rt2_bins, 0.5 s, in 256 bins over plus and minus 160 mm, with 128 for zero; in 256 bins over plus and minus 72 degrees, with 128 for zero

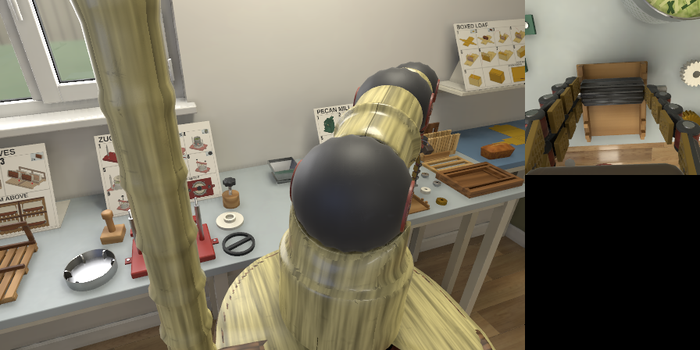R 664 -562 73, 1 -1 -100, 8 -100 1, 72. Base. Camera -240 148 690, 86 -17 -48, -22 -98 -4

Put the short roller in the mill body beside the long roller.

0 129 136 217 128 128 128 132 128 128 128
